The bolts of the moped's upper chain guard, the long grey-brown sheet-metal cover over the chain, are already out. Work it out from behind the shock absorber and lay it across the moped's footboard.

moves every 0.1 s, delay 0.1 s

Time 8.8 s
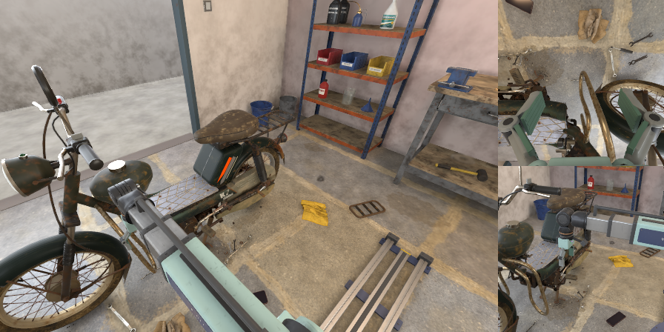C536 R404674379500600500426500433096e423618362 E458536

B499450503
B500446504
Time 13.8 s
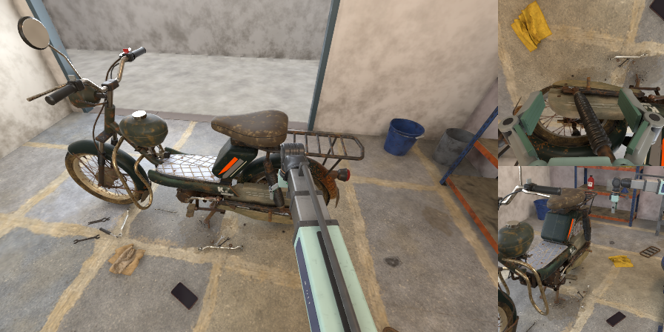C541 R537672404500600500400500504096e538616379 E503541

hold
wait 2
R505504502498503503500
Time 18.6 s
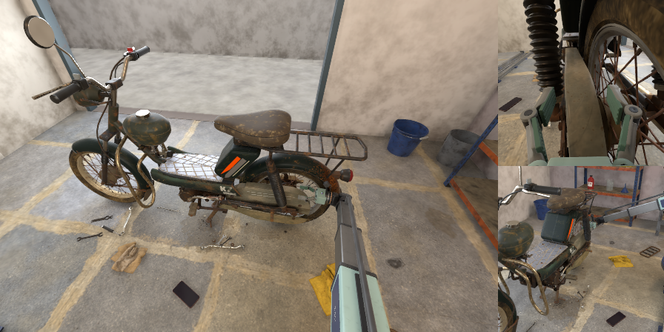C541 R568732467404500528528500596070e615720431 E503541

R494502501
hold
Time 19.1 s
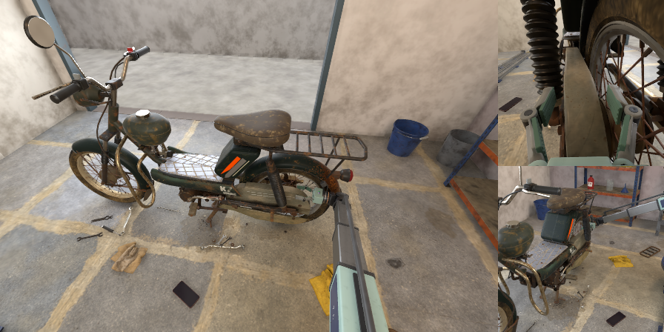C541 R567732468404501527527500596070e614721431 E503541

R491500501
R487500501
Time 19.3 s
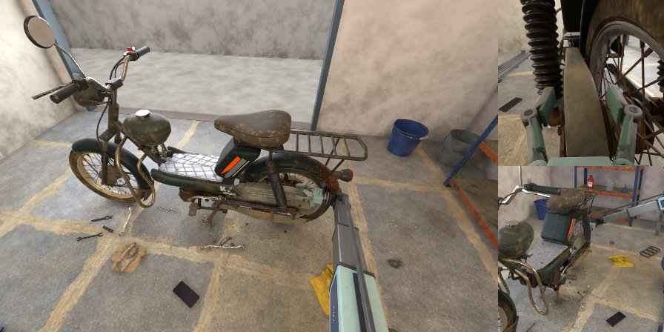C541 R566732468404500527527500596070e613721432 E503541

R486500501
R487500501500499500500
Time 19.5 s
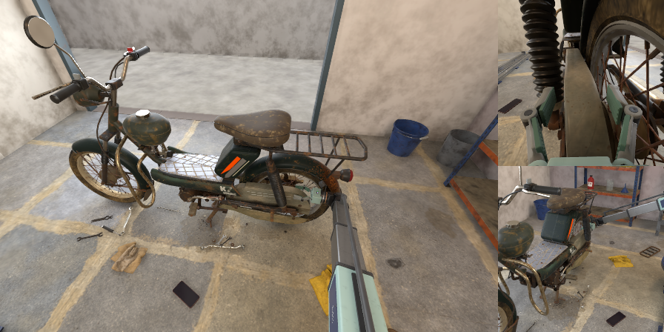C541 R564732468404500527527500596070e611721432 E503541

R489500502
R491500502
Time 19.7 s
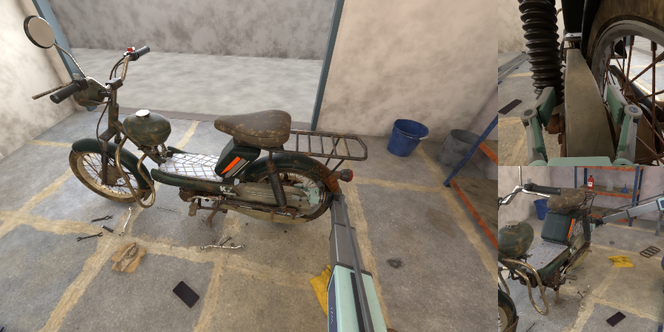C541 R561732468404500526526500596070e609721432 E503541

R494500501
hold
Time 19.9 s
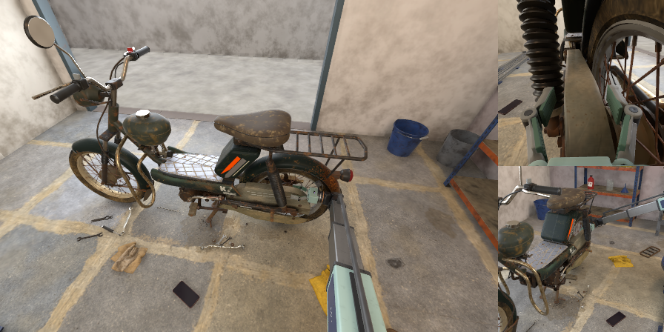C541 R560732468404500526526500596070e608721433 E503541

hold
R498500500500500500460
R498500500500500501460
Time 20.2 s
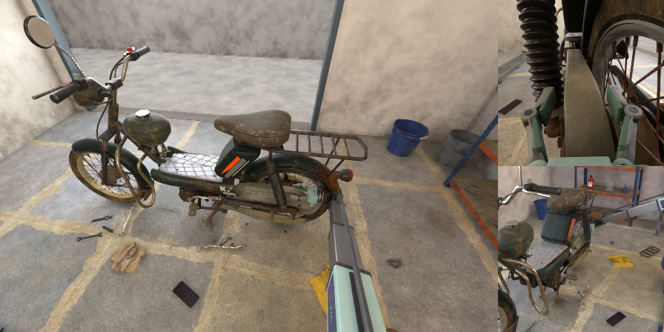C541 R560732468403500526526500597070e607721433 E503541

R498500500501500501460
R499501500501500501460
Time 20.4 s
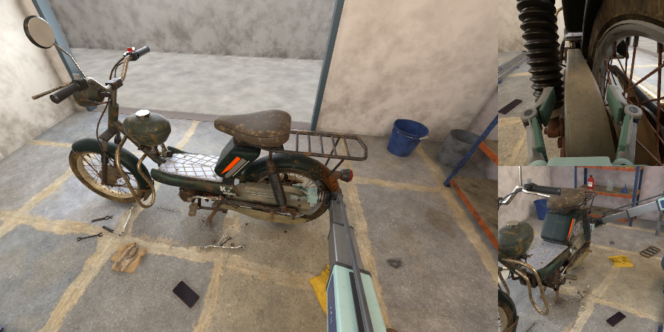C541 R560732468403500526526500597059e607721433 E503541

R499501500500500500460
R500501502500502500490
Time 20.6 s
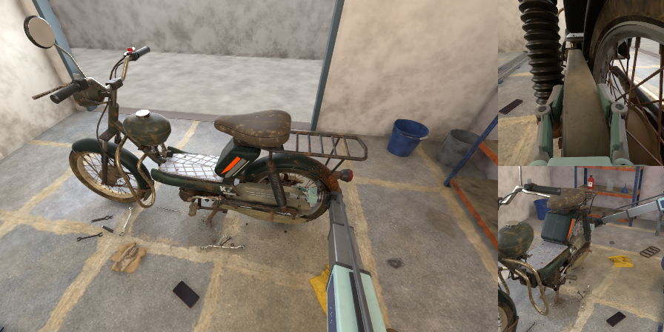C541 R560732468403500525525500597046e607721433 E503541

R500501502500502500490
R500499501500502500490
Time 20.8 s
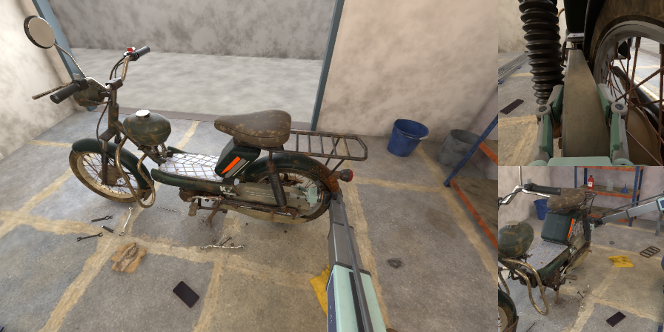C541 R560732468403500525525500597046e607721433 E503541

R500497501501502501500
R500494501
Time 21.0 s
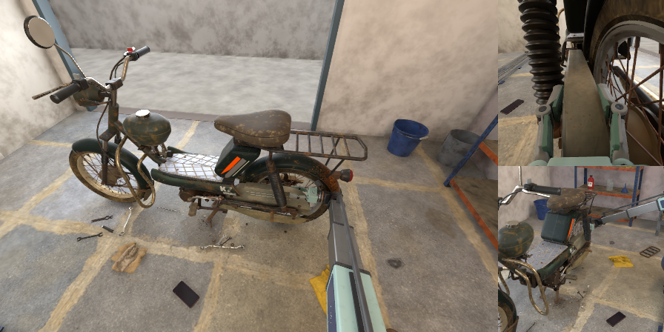C541 R560732468403500525525501597046e607721433 E503541

R499489501
R497484501500502500500
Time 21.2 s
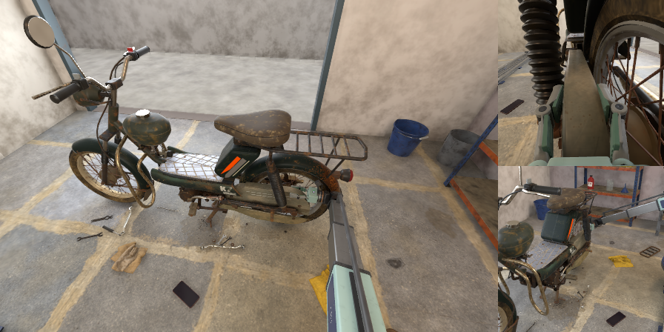C541 R560732468403500524524500597046e607721433 E503541

R496480501500503500500
R494477501500503499500
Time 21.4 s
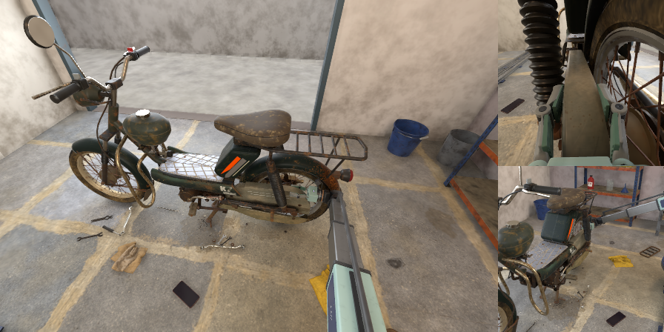C541 R559730468403501524524500597046e607718433 E503541

R494476502500503500500
R493478502501503500500
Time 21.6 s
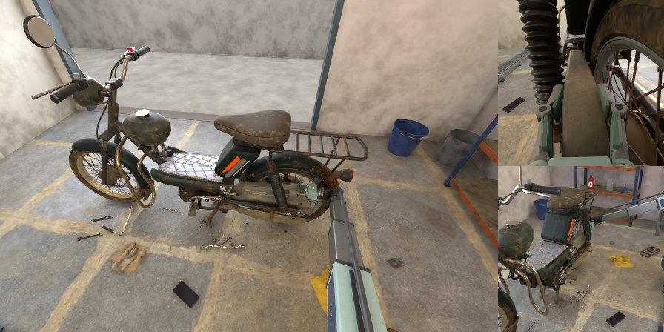C541 R558726468403505523523500597046e606711434 E503541

R494480502501504501500
R495483501501504502500
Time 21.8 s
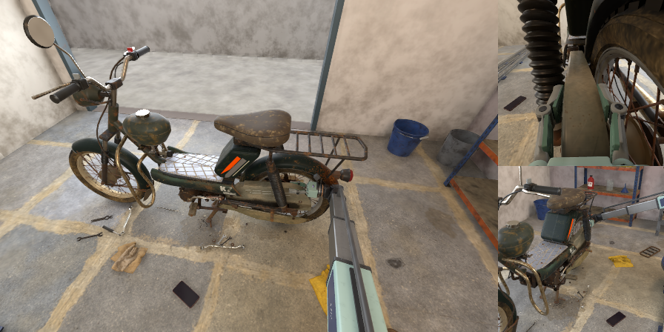C541 R557723468403507523523500597045e605709434 E503541

R496488501
hold
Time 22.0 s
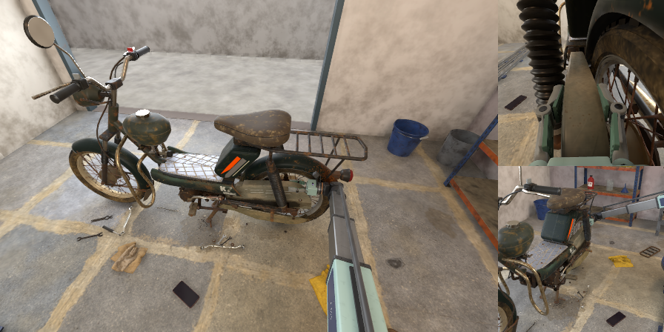C541 R556720469403509522522499597045e604704434 E503541

hold
hold
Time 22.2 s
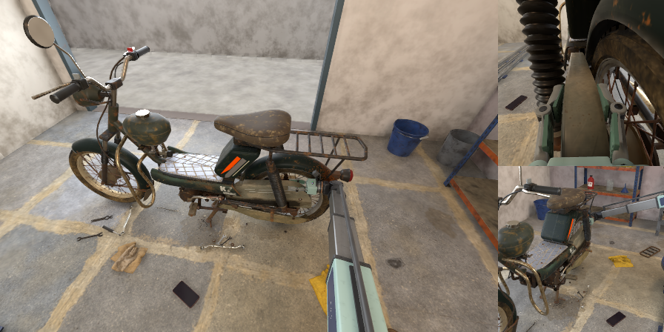C541 R556719469403509522522500598045e604704434 E503541

hold
R505496500501505504500
R511496499
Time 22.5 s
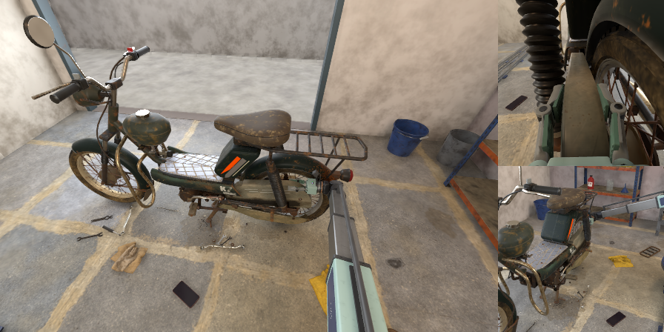C541 R556719469403509522522500598045e604704434 E503541

R517496498502506505500
R521498497502507506500
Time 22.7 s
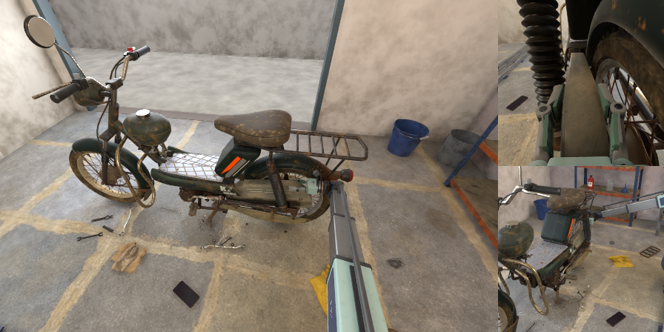C541 R558719468403508521521500598045e606704434 E503541

R525500496
R526501496
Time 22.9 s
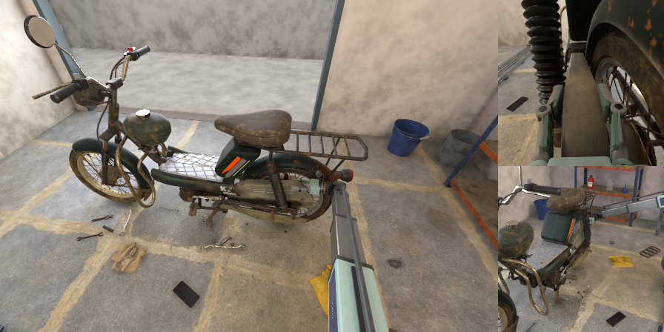C541 R560719468403507522522500597045e607705434 E503541

R527501496501505504500
R529502496501505504500
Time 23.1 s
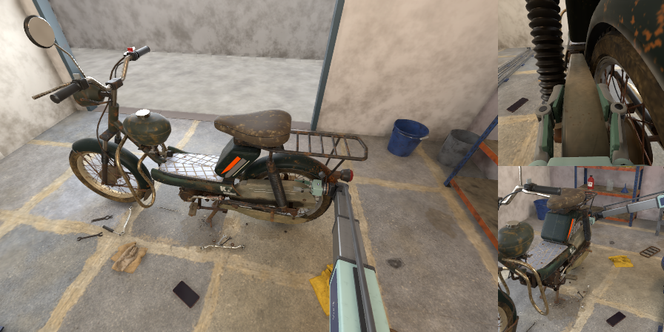C541 R564719467403505523523500597046e610706433 E503541

R529501495501503504500
R530500494501502504500
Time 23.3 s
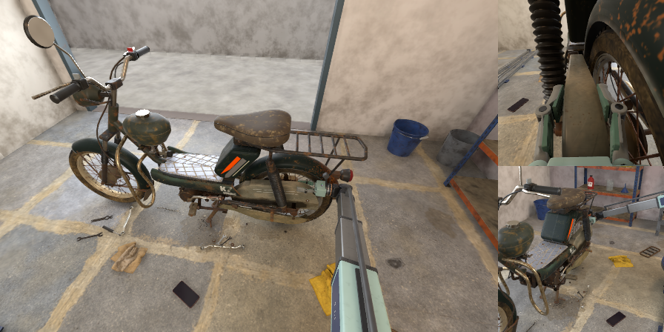C541 R569719467403503523523500597046e614707432 E503541

R532500493501501504500
R534501492
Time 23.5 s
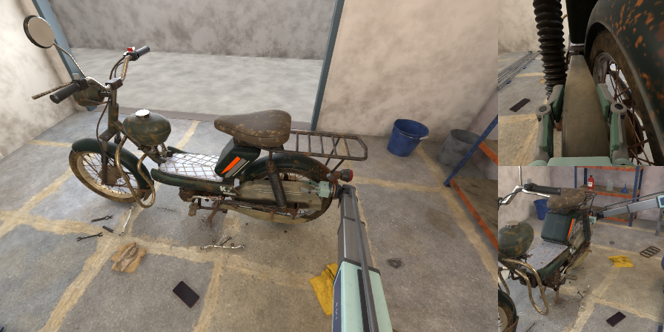C541 R575719466403500522522501597045e621709432 E503541

R536502491501501503490
R538503491501502503490
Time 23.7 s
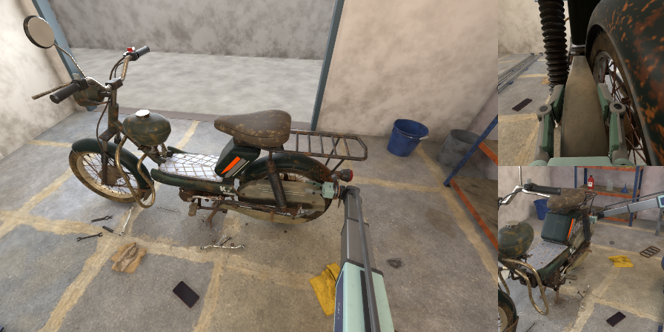C541 R580719464402499522522501598044e626710431 E503541

R540503490501503503490
R541503488501503502500
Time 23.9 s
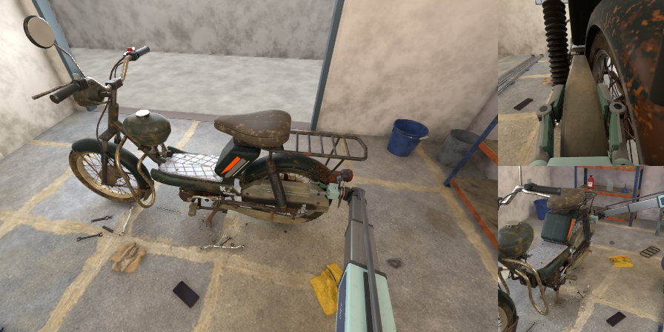C541 R587720462403496522522501598044e632711429 E503541

R544502487501504502500
R545502486501504502500
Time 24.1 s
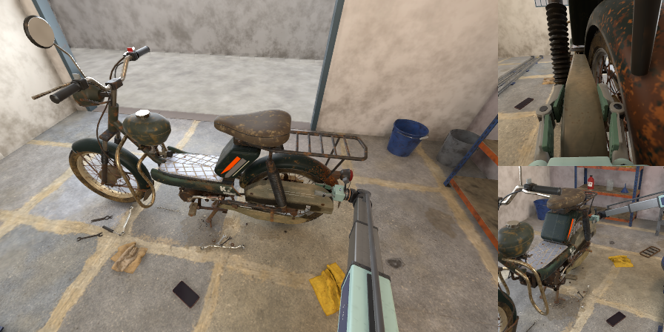C541 R594720461403496523523500597044e638712427 E503541

R542501486
R533500488500501501500
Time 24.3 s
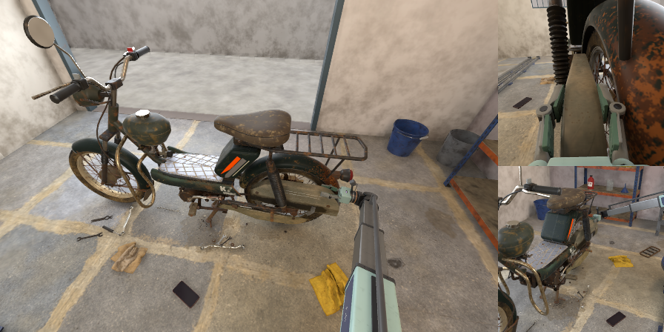C541 R602721458404495526526500597044e645713424 E503541

R520500493500501501500
R510500496
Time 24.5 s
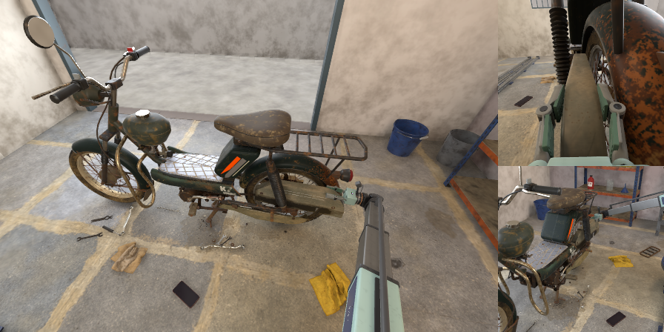C541 R605721457404495526526500596044e647713423 E503541

R503500499500500501500
R500499500500499501500
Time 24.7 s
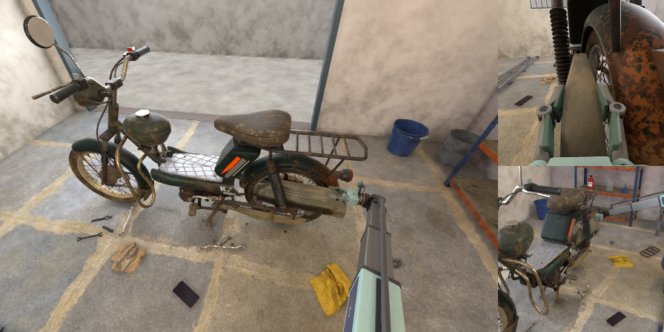C541 R607721456404495527527500596044e649713422 E503541

R500499500
hold
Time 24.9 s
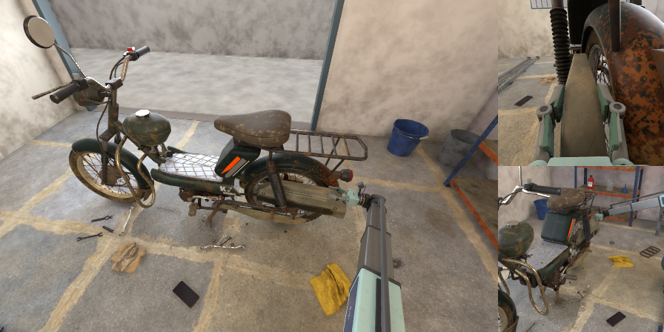C541 R607721456404495527527500596044e650713422 E503541

R501499499
R510496497500499502500
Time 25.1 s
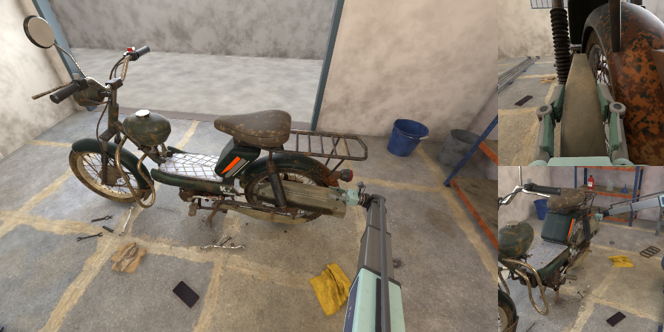C541 R607721456404495527527500596044e650713422 E503541

R522493493500500504500
R537489489
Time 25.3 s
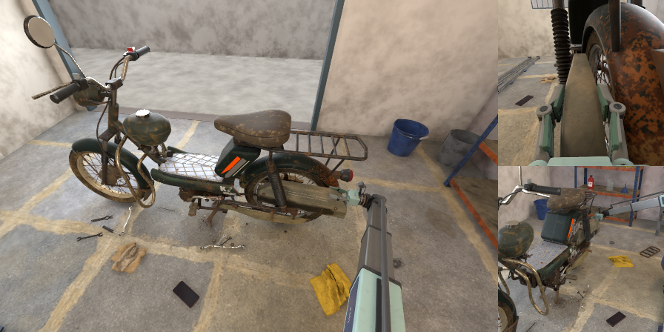C541 R610720455404494526526500597044e652713421 E503541

R547488485501501505500
R553488481501502504500
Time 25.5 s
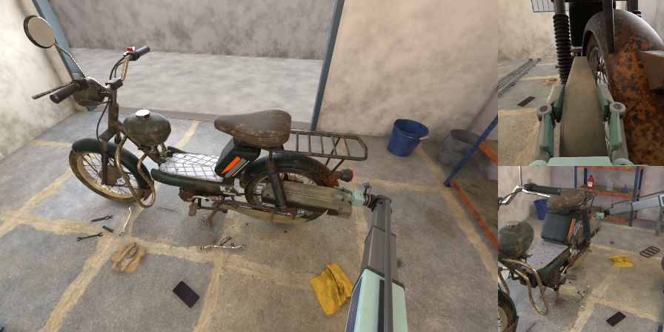C541 R617719453404494526526501596044e659712419 E503541

R553489477501503504500
R551492472500505504500
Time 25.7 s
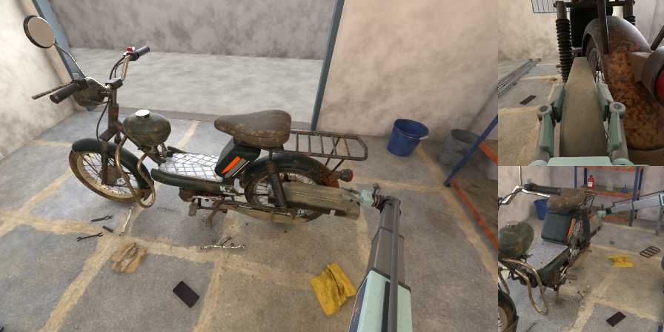C541 R627717449404492528528501596044e667711415 E503541

R548492468500506503500
R544492463500507503500
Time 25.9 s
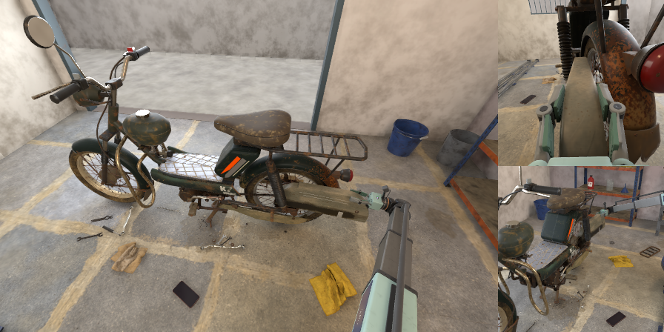C541 R633716446405493530530501595044e671711412 E503541

R540491460500508503500
R535489457500508502500
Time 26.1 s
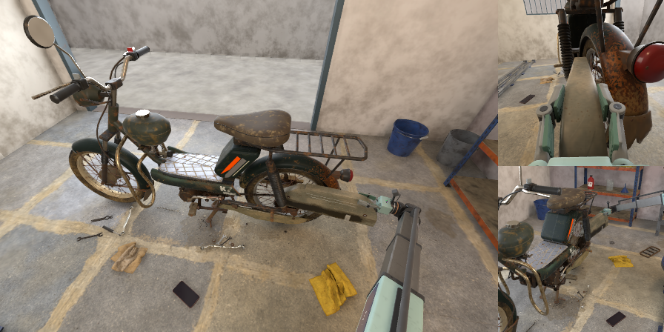C541 R643715438407493535535501593044e680709400 E503541

R530486456499508502500
R520478456498505501500
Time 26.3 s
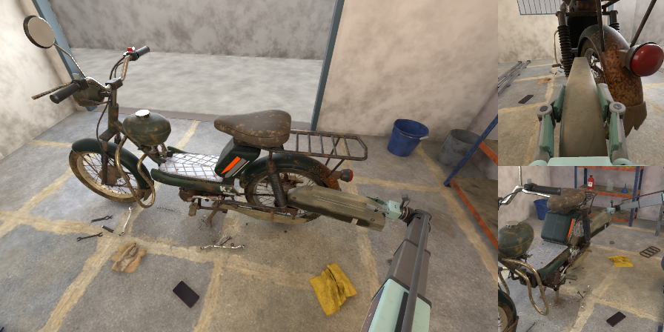C541 R648713430409494540540502591044e684706391 E503541

R509469457497503501500
R497460459496500500500
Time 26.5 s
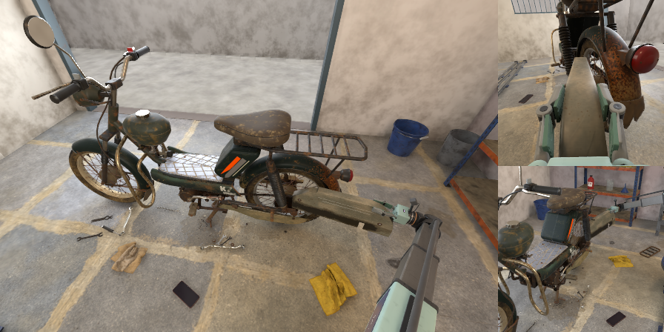C541 R651710424410495542542503591044e685704386 E503541

R487455460496499500500
R477453462496498500500
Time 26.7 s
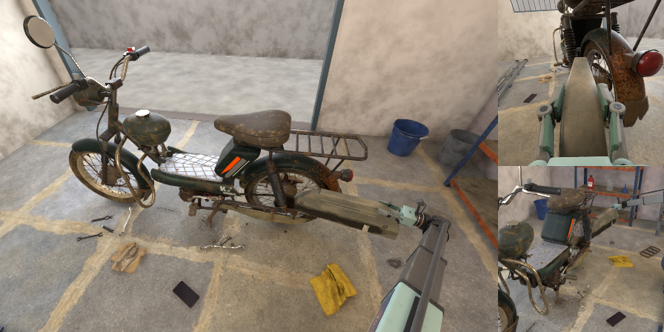C541 R649701415409499542542506590044e683693376 E503541

R468452464497498500500
R460455468498498500500
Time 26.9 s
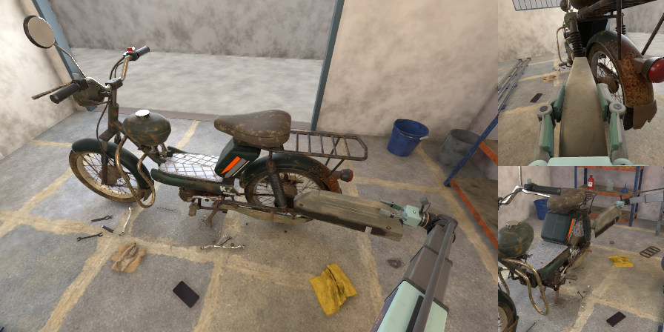C541 R646695411409502541541507591044e681688373 E503541

R454457472499498499500
R448461478500499499500
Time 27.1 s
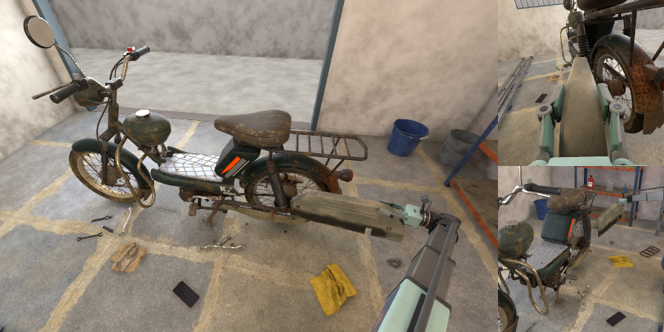C541 R639688405409504540541508591044e675680367 E503541

R444464482501500499500
R440468487502501500500
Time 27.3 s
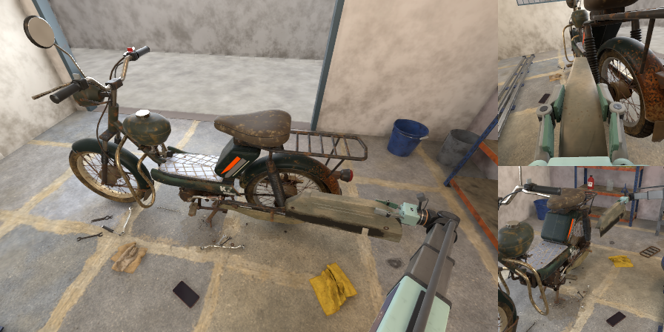C541 R627680401409507540541507591044e662669362 E503541

R438471491503501500500
R437473495503501500500
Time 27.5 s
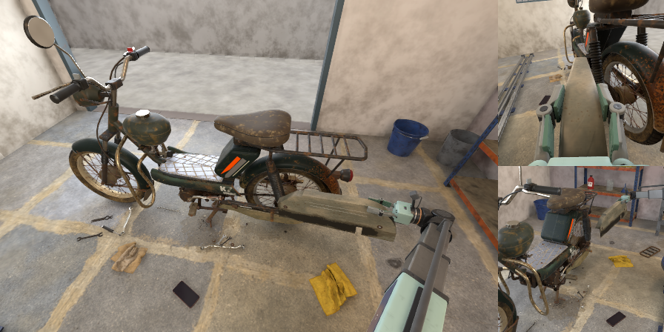C541 R620676399409508541541506591044e657666360 E503541

R436475498503501500500
R435477500504501500500
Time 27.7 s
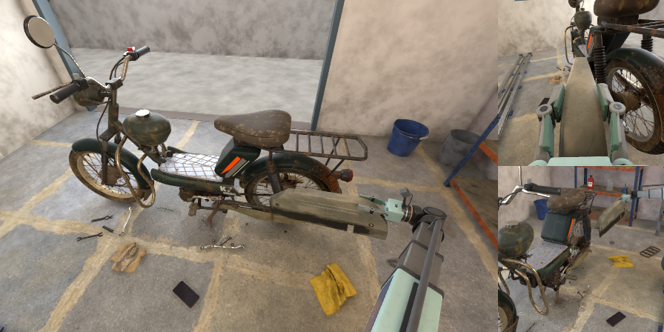C541 R606671398410509542542503590044e641659357 E503541

R434478502504502500500
R434479503504502500500
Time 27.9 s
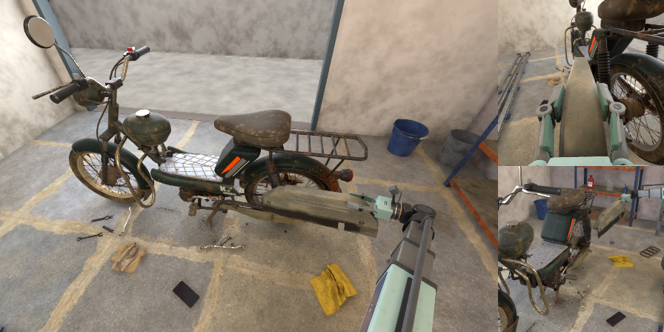C541 R597668399410510543543501590044e635657356 E503541

R435480505504502500500
R435481506504502500500
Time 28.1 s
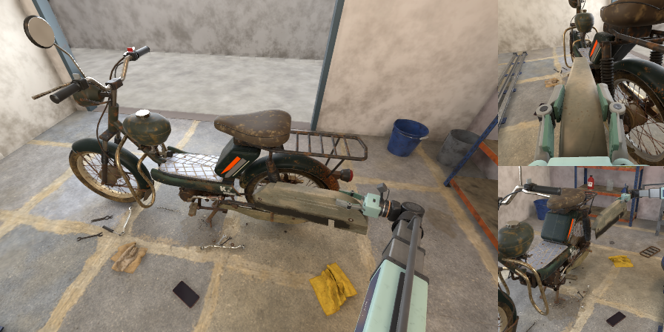C541 R586664399411510545545499589044e624654355 E503541

R434482507504502499500
R434482507504502499500
